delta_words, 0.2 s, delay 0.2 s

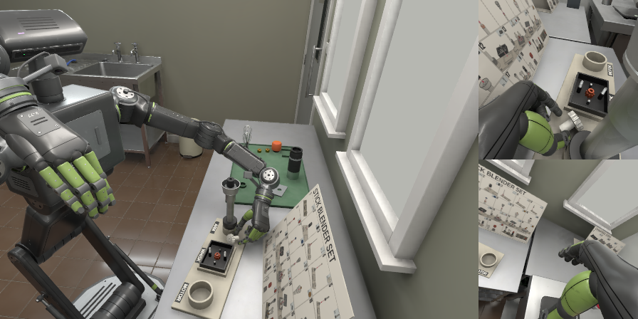R -246 278 357, 0 100 0, 92 0 -39, 96, tips 15 -12 123, 21 106 124, 4 106 125, -13 107 122, -28 104 102. L 23 689 664, -64 75 -18, -32 -5 94, 14, tips 15 -26 124, 15 -67 125, 7 -44 74, -10 -41 66, -22 -39 59. Base. Camera 721, 2 51 86, 100 -3 0

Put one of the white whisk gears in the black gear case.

R right 0 L left 3 down 8 near 4 tipnear 1 ccw 1 tipright 1 open 1t500500500i500500500r500500499l500500500 B500500500
